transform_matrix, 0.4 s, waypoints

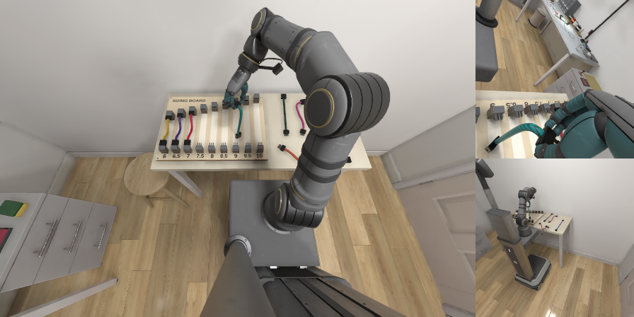R 397 162 992, 0 0 -100, -61 80 0, 21, tips 13 21 105, 18 54 106, 4 55 105. Base. Head 0 66. Camera -1 159 1415, 41 0 -91, 0 -100 0
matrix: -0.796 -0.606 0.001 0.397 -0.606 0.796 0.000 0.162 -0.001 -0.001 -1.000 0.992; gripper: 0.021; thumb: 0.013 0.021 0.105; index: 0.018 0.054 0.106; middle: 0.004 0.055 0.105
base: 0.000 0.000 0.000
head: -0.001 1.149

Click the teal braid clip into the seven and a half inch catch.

matrix: -0.679 -0.734 -0.001 0.393 -0.734 0.679 0.004 0.175 -0.002 0.004 -1.000 0.982; gripper: 0.007; thumb: 0.015 0.042 0.099; index: 0.017 0.040 0.101; middle: 0.004 0.050 0.103
